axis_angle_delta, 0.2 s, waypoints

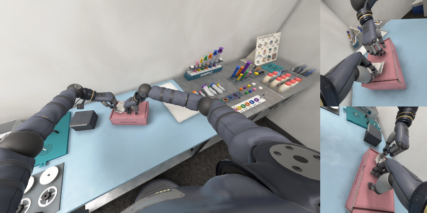R 576 5 952, 0 -1 -100, 51 86 -1, 25, tips 15 26 124, 21 66 125, 4 66 125, -12 67 122, -28 69 109. L 641 105 972, -1 -21 -98, 2 98 -21, 0, tips 13 -40 124, 18 -48 125, 7 -45 63, -10 -43 56, -22 -42 51. Base. Head -19 50. Camera 123 -26 1507, 61 -21 -76, -33 -94 0

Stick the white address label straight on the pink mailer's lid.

right position: -0.3 -0.1 -0.9; rotation: -0.61 0.67 0.43 1.2; gripper: 3.1; thumb: 0.0 0.0 0.0; index: 0.0 0.7 0.2; middle: -0.1 0.5 0.3; ring: 0.0 0.0 0.0; little: 0.0 0.0 0.0
left position: 0.3 0.0 0.5; rotation: -0.95 -0.30 0.05 0.3; gripper: 0.1; thumb: 1.1 -2.6 -1.3; index: 0.3 1.9 -1.0; middle: 0.0 0.0 0.1; ring: 0.0 0.0 0.0; little: 0.0 0.0 0.0
base: 0.0 0.0 0.0
head: 0.1 0.0
